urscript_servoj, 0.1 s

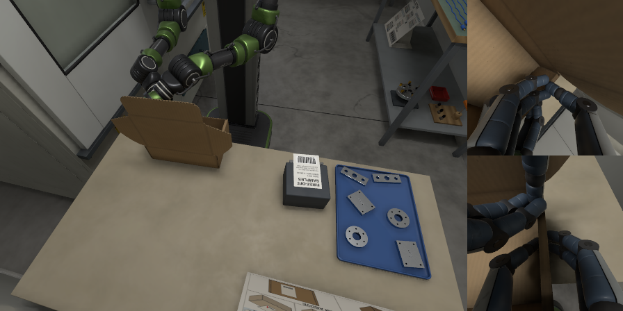R joints -5 -8 103 46 -57 62, 566 -120 838, 73 1 -68, 3 -100 1, 5, tips 0 -12 144, 12 9 144, -12 9 144. L joints -30 10 91 16 -35 158, 601 -106 888, 41 -25 -88, 62 -62 47, 0, tips 0 9 144, 12 -3 146, -12 3 142. Torso joints 637. Base. Camera 1015 300 1472, -55 -17 -82, -24 97 -4
servoj([-0.0863, -0.1458, 1.7950, 0.8029, -0.9872, 1.0904]) # right
rq_move(245) # right
set_thumb([0.000, -0.012, 0.144]) # right
set_index([0.012, 0.009, 0.144]) # right
set_middle([-0.012, 0.009, 0.144]) # right
servoj([-0.5304, 0.1815, 1.5944, 0.2707, -0.6038, 2.7516]) # left
rq_move(255) # left
set_thumb([0.000, 0.009, 0.144]) # left
set_index([0.012, -0.003, 0.146]) # left
set_middle([-0.012, 0.003, 0.142]) # left
set_torso([0.637])
set_base([0.000, 0.000, 0.0000])

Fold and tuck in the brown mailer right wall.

servoj([-0.0892, -0.1440, 1.7822, 0.8029, -0.9861, 1.0905]) # right
rq_move(255) # right
set_thumb([0.000, -0.010, 0.143]) # right
set_index([0.012, 0.005, 0.142]) # right
set_middle([-0.012, 0.009, 0.145]) # right
servoj([-0.5312, 0.1870, 1.5443, 0.2783, -0.5710, 2.7360]) # left
set_thumb([0.000, 0.007, 0.144]) # left
set_index([0.012, -0.002, 0.146]) # left
set_middle([-0.012, -0.004, 0.146]) # left
set_torso([0.636])
